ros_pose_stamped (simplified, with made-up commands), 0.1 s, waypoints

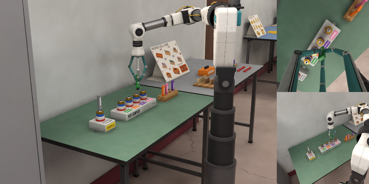R 480 -383 200, 0 0 -100, -93 36 0, 14, tips 0 -13 199, 11 6 198, -13 6 199. Base. Camera 181 1844 795, 13 -95 -29, -99 -13 -2
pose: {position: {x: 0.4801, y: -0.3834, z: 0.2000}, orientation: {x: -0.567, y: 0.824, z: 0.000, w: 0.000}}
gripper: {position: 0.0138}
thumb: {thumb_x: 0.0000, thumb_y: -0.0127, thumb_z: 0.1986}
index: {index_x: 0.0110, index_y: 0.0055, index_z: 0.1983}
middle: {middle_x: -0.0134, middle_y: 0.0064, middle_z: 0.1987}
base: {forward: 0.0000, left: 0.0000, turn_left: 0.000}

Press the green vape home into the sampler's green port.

pose: {position: {x: 0.5005, y: -0.3489, z: 0.2012}, orientation: {x: -0.555, y: 0.832, z: -0.001, w: 0.001}}
gripper: {position: 0.0006}
thumb: {thumb_x: 0.0000, thumb_y: -0.0085, thumb_z: 0.1974}
index: {index_x: 0.0086, index_y: 0.0035, index_z: 0.1979}
middle: {middle_x: -0.0055, middle_y: 0.0021, middle_z: 0.1958}
base: {forward: 0.0002, left: -0.0006, turn_left: 0.000}
